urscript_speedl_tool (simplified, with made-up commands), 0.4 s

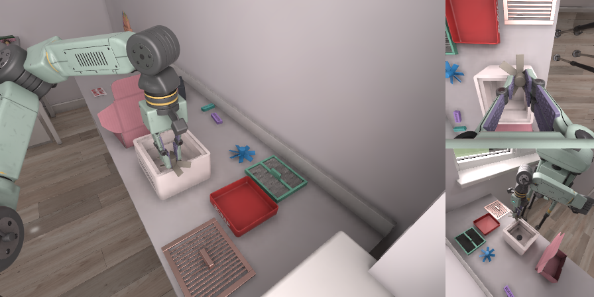R -118 378 422, -1 100 1, -83 0 -56, 20. Camera 534, 1 64 77, 100 -2 0

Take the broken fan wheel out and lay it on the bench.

speedl(in_tool([0.113, 0.038, 0.144, 0.00, 0.00, 0.00]), a=5)
rq_move(254)
